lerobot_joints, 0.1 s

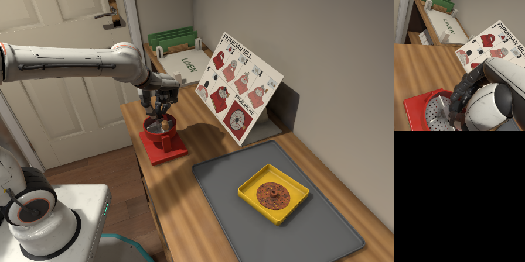R joints -43 -14 125 11 43 -45, 351 366 166, -2 0 -100, 45 89 -1, 19, tips 22 45 176, 34 85 178, 9 86 177, -14 60 80, -31 59 72. Torso joints 395. Camera 528 -448 786, -4 75 -66, 100 2 -4
{"j1.pos": -42.9, "j2.pos": -14.4, "j3.pos": 125.3, "j4.pos": 10.6, "j5.pos": 42.5, "j6.pos": -44.9, "grip.pos": 14, "thumb_x.pos": 21.8, "thumb_y.pos": 45.1, "thumb_z.pos": 176.0, "index_x.pos": 34.3, "index_y.pos": 85.1, "index_z.pos": 178.0, "middle_x.pos": 8.6, "middle_y.pos": 85.7, "middle_z.pos": 177.1, "ring_x.pos": -14.4, "ring_y.pos": 60.4, "ring_z.pos": 79.6, "little_x.pos": -31.2, "little_y.pos": 59.3, "little_z.pos": 72.1, "t1.pos": 395.4}

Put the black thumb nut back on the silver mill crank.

{"j1.pos": -47.0, "j2.pos": -16.2, "j3.pos": 126.8, "j4.pos": -3.5, "j5.pos": 38.6, "j6.pos": -19.6, "grip.pos": 3, "thumb_x.pos": 22.7, "thumb_y.pos": 56.1, "thumb_z.pos": 173.0, "index_x.pos": 32.3, "index_y.pos": 76.9, "index_z.pos": 175.4, "middle_x.pos": 8.6, "middle_y.pos": 79.8, "middle_z.pos": 174.8, "ring_x.pos": -14.8, "ring_y.pos": 60.8, "ring_z.pos": 79.4, "little_x.pos": -30.6, "little_y.pos": 59.2, "little_z.pos": 71.9, "t1.pos": 395.4}
